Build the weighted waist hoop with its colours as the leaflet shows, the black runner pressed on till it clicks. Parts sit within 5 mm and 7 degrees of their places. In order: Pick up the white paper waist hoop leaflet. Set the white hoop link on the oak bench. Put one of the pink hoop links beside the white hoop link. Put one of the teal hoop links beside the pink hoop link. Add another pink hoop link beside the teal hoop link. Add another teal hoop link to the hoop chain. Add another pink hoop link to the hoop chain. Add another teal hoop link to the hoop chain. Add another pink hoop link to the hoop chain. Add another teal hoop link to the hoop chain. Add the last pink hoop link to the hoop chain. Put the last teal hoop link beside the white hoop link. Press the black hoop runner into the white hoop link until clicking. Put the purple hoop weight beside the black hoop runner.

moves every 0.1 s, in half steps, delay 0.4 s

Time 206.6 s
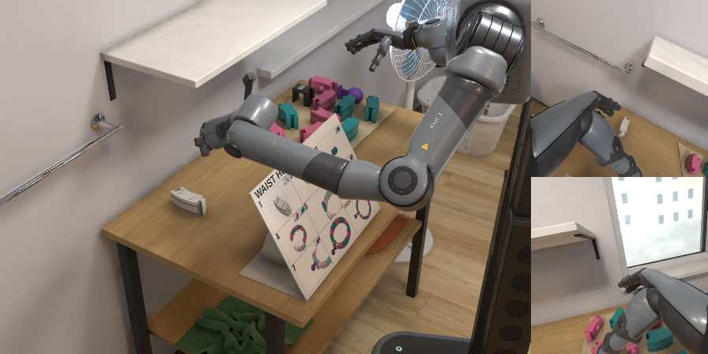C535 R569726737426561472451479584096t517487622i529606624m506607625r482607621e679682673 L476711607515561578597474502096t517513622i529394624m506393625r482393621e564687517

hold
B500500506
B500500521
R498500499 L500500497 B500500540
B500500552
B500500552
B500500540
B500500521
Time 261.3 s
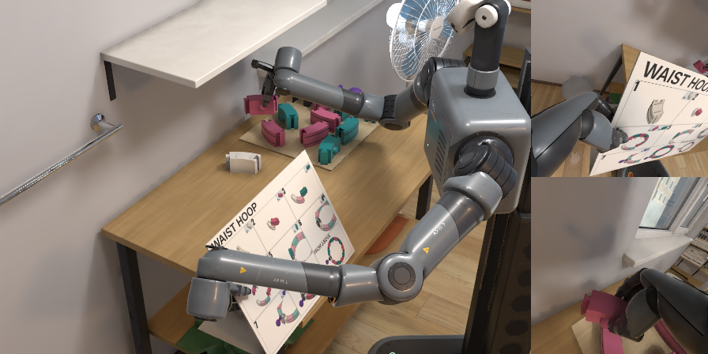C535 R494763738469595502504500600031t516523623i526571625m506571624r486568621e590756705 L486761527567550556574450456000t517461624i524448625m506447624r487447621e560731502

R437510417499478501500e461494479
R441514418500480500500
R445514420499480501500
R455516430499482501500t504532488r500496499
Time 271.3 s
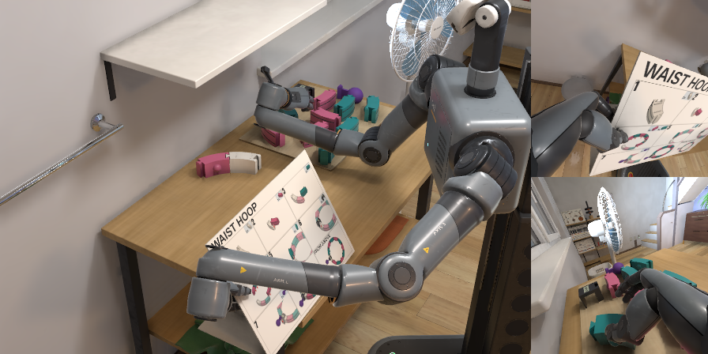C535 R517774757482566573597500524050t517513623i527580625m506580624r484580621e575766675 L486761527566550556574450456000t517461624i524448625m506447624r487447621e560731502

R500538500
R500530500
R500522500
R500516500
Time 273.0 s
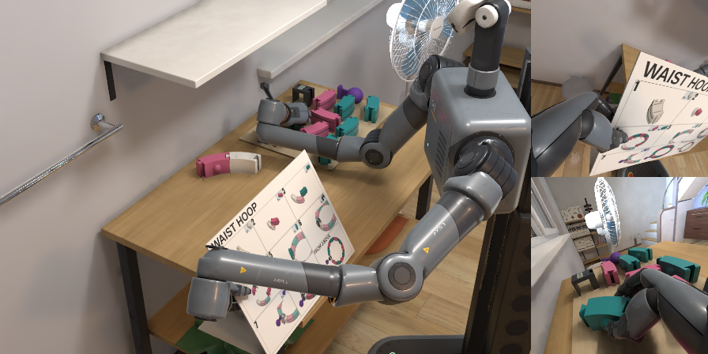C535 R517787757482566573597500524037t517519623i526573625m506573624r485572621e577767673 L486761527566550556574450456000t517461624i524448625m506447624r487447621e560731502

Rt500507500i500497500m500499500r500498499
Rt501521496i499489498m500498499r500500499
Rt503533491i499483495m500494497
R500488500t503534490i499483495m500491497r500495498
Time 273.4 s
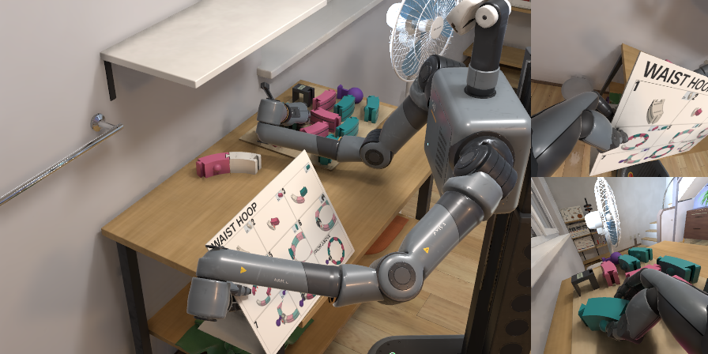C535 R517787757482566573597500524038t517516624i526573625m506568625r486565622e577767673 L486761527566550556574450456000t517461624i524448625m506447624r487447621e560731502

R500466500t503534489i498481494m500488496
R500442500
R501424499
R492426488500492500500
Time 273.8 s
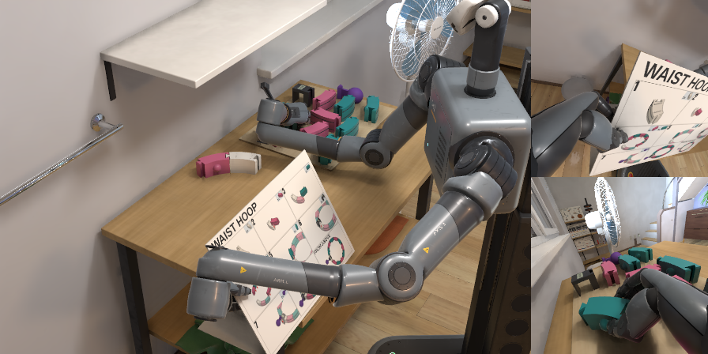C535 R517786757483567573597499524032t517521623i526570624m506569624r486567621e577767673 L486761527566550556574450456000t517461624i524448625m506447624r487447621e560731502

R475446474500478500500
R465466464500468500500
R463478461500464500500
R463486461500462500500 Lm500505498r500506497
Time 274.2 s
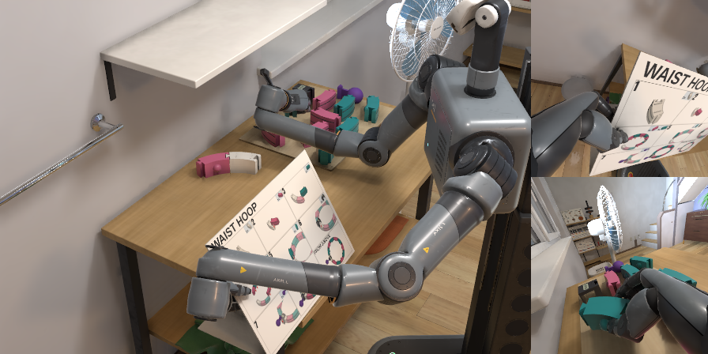C535 R516771756480567572596500526032t517521623i526569624m506569624r486567621e575765674 L486761527566550556574450456000t517461624i524448625m506447624r487447621e560730502

R463490461500464500500
R463492461501464501500e527512502
R463494461501464501500e533510523
R463494464500464500500e531508526
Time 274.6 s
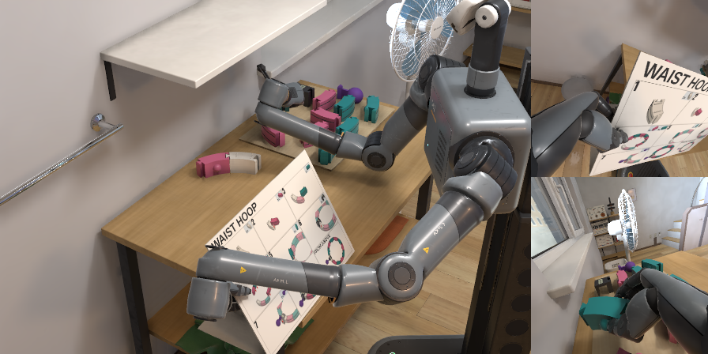C535 R507766747462567564586500551032t517521623i526569624m506569624r486567621e579768671 L486761527567550556574450456000t517461624i524448625m506447624r487447621e560730502

R461494462500462500500e522506512
R461496462499464501500e518506502
R461498462499464501500
R461498462500464500500
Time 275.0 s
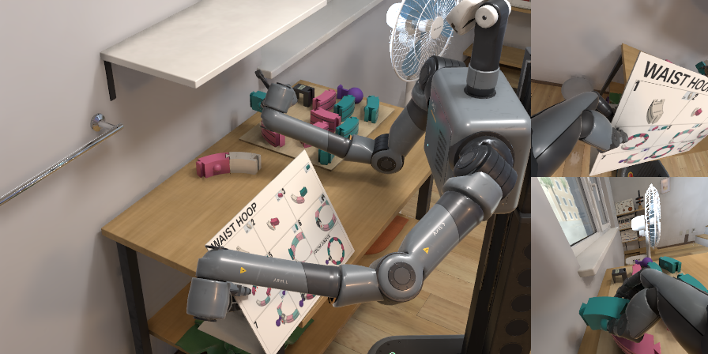C535 R498764738447567552569499572032t517521623i526569624m506569624r486567621e585770673 L486761527566550556574450456000t517461624i524448625m506447624r487447621e560731502

R461498462500464500500
R461498462500464500500
R463498464500462500500
R463498464501462501500
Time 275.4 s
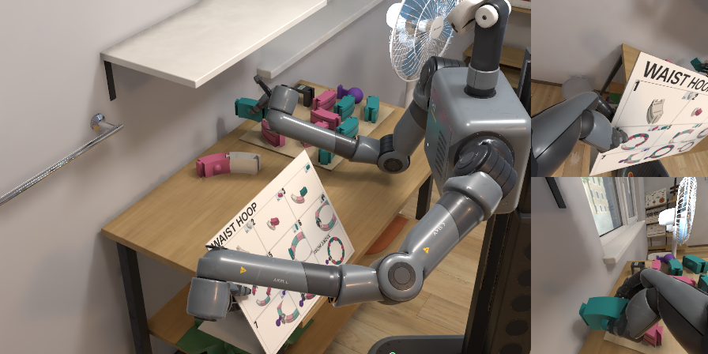C535 R489764729434567535547500588032t517521623i526569624m506569624r486567621e588771674 L486761527566550556574450456000t517461624i524448625m506447624r487447621e560731502

R463500461500464503500
R464500460499464501500e507498516
R466502461500464500500
R466504461500464500500
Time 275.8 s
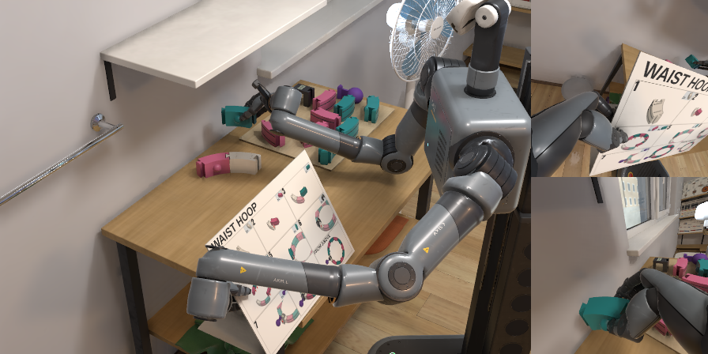C535 R481764721428567518524499597032t517521623i526569624m506569624r486567621e589772674 L486761527566550556574450456000t517461624i524448625m506447624r487447621e560731502

R467502460500464500500
R467502457500464500500
R468504455499462501500
R467504457499462501500
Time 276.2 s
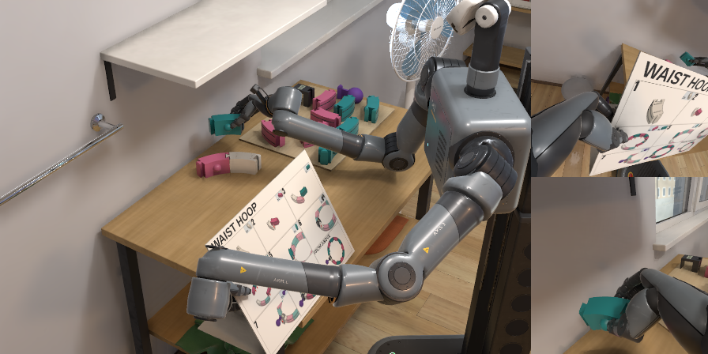C535 R472765710426567495493500600032t517521623i526569624m506569624r486567621e591771677 L486761527566550556574450456000t517461624i524448625m506447624r487447621e560731502

R467506460500464500500
R463508461500464500500e487484529
R458508462500464500500
R454510466500464500500
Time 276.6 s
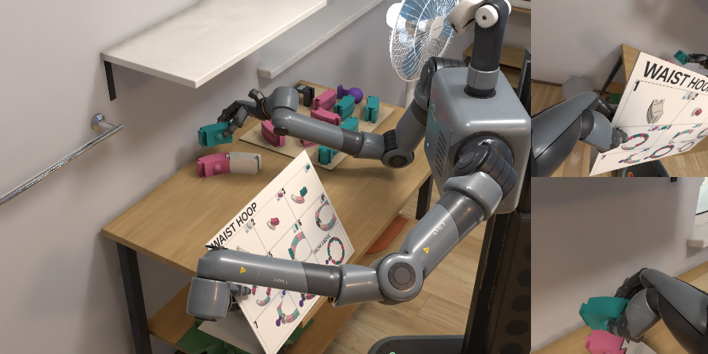C535 R465766700430567474465500594032t517521623i526569624m506569624r486567621e590770681 L486761527566550556574450456000t517461624i524448625m506447624r487447621e560731502

R450514471500466500500
R451514478499470501500
R458514488499478501500
R469514494500484500500m500488496r500496499
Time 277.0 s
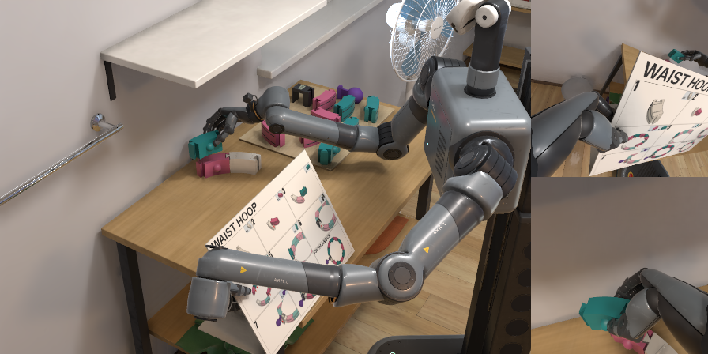C535 R456768690440567456441500581032t517521623i526569624m506569624r486567621e585766686 L486761527566550556574450456000t517461624i524448625m506447624r487447621e560730502

R479516498500490500500
R487512501500496500500
hold
R500500500
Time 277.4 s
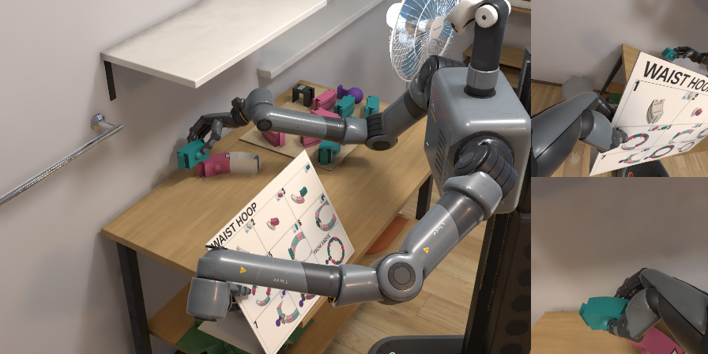C535 R447772686449567446427500569032t517521623i526569624m506569624r486567621e578761689 L486761527566550556574450456000t517461624i524448625m506447624r487447621e560730502

R501500501500500500500
hold
hold
hold
R500500500500498500500
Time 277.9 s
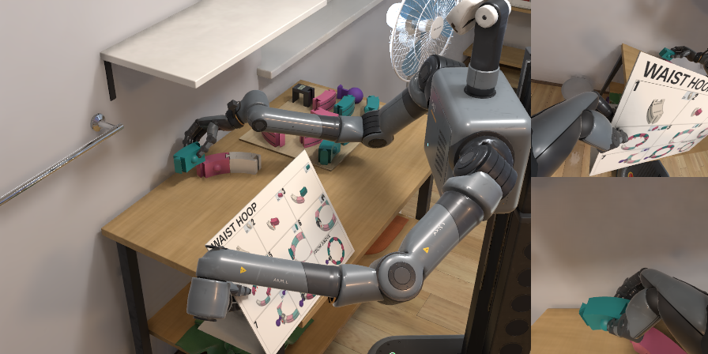C535 R445773686450567445426500567032t517521623i526569624m506569624r486567621e577760690 L486761527566550556574450456000t517461624i524448625m506447624r487447621e560730502

R499500499500492503500
R497500500500490503500
R496502501499490501500
R497504500499492501500
R500506500501496501500
R501510501
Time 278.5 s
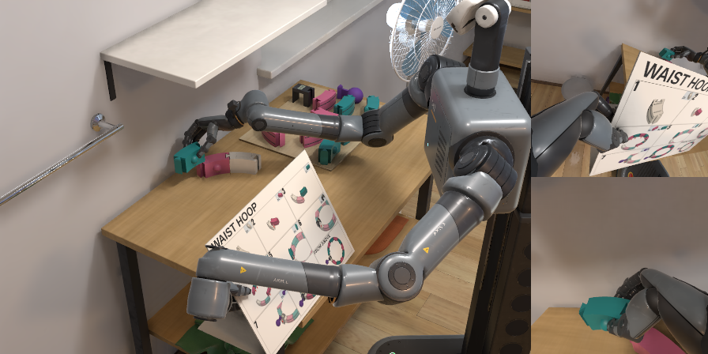C535 R445774686451566443423499564032t517521623i526569624m506569624r486567621e576759691 L486761527566550556574450456000t517461624i524448625m506447624r487447621e560730502

R501510501500500500500
R500510500
R500510500
R501510499
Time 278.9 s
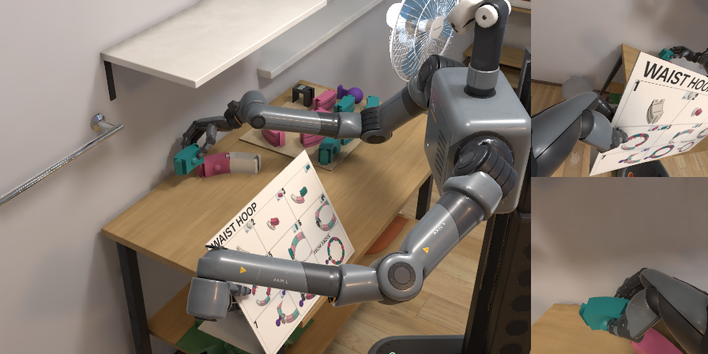C535 R445775686454566441421498561032t517521623i526569624m506569624r486567621e576759692 L486761527566550556574450456000t517461624i524448625m506447624r487447621e560730502

R501510499
R500510500
R500510500
R501510501
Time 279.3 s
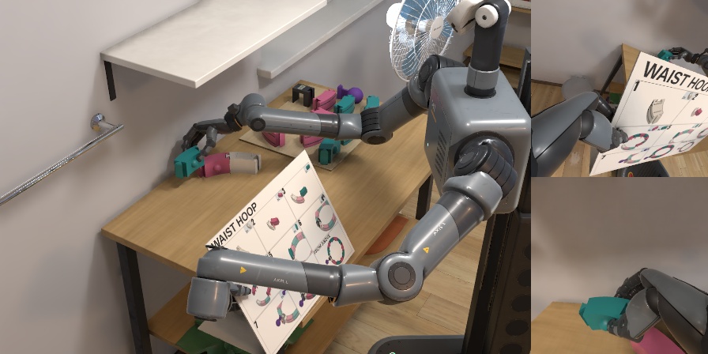C535 R445777686454566441421498561032t517521623i526569624m506569624r486567621e576759691 L486761527566550556574450456000t517461624i524448625m506447624r487447621e560730502

R501510501
R500510500
R500510500
R501510501
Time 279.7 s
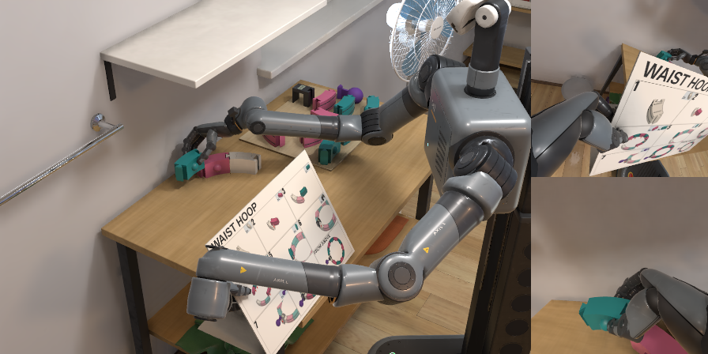C535 R445780686454566441421499561032t517521623i526569624m506569624r486567621e576759691 L486761527566550556574450456000t517461624i524448625m506447624r487447621e560730502

R501510501
R500510500
R501510499
R501510499
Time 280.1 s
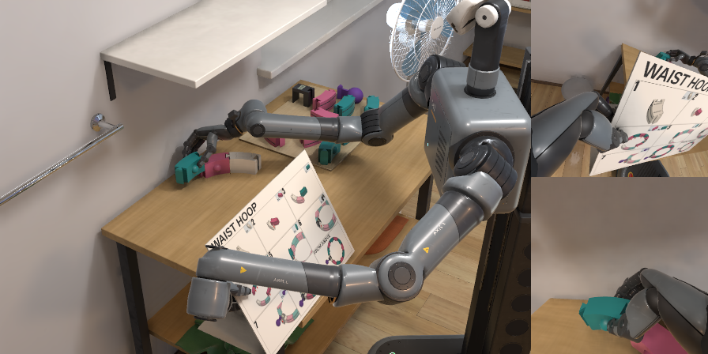C535 R445782686454566441421499561032t517521623i526569624m506569624r486567621e577760690 L486761527566550556574450456000t517461624i524448625m506447624r487447621e560730502

R500510500
R500510500
R500510500
R501510501
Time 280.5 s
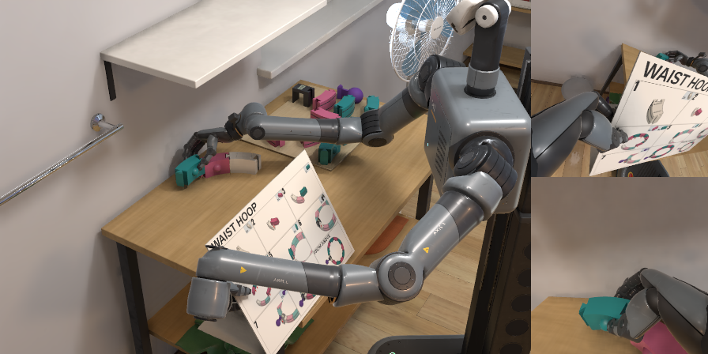C535 R445785686454566441421498561032t517521623i526569624m506569624r486567621e577760690 L486761527566550556574450456000t517461624i524448625m506447624r487447621e560730502

R501510501
R501510499
R501510499
R501508501
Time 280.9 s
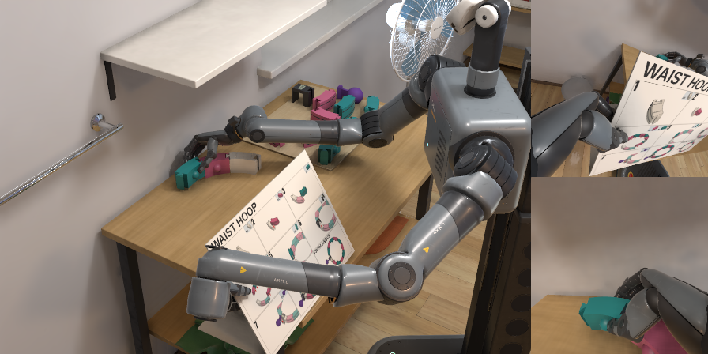C535 R445787686454566441421499561032t517521623i526569624m506569624r486567621e577760689 L486761527566550556574450456000t517461624i524448625m506447624r487447621e560730502

hold
hold
hold
R500500500500500500500
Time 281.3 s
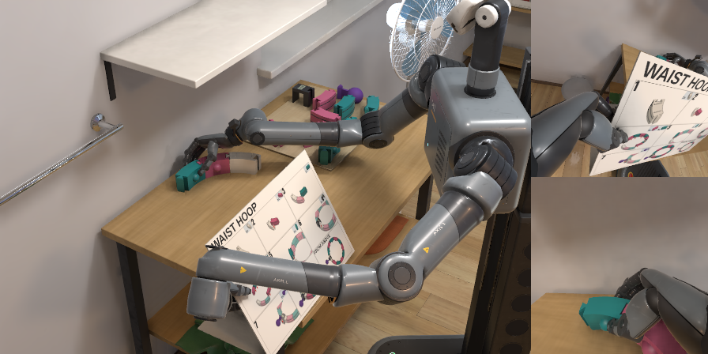C535 R445789686453566441421498561031t517521623i526569624m506569624r486567621e577760689 L486761527566550556574450456000t517461624i524448625m506447624r487447621e560730502

hold
hold
hold
hold
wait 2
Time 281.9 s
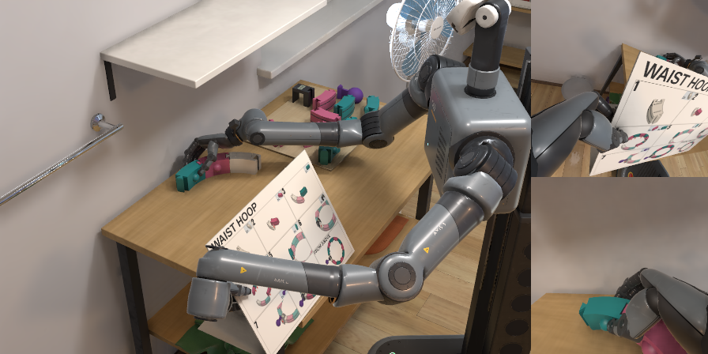C535 R445789686453566441421498561032t517521623i526570625m506569624r486567621e577761689 L486761527566550556574450456000t517461624i524448625m506447624r487447621e560730502

hold
Rt502524494i499487497m500491497r500497500
Rt500507499i500496499m500497499r500499500
Rt500499500i500501500m500501500r500501500
R500500500t500499500i500501500m500501500
Rt500499500i500502500m500502500r500502500
Rt500498500i500502500m500502500r500503500
Rt500495500i501506500m500506500r499509500
Rt500492500i501508500m500509500r499511500 Lm500506497r500505497
Rt500495500
Rt500499500i500503500
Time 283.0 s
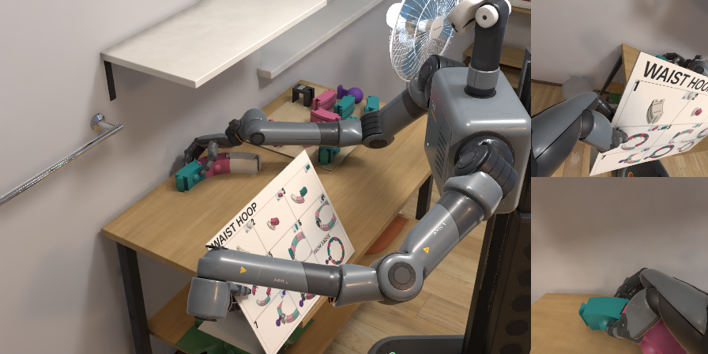C535 R445789686453566441421498561037t517518624i526572625m506571625r485569621e577761689 L486761527566550556574450456000t517461624i524448625m506447624r487447621e560730502

hold
Rt500502500 Lr500504498
R500494500
R501478501
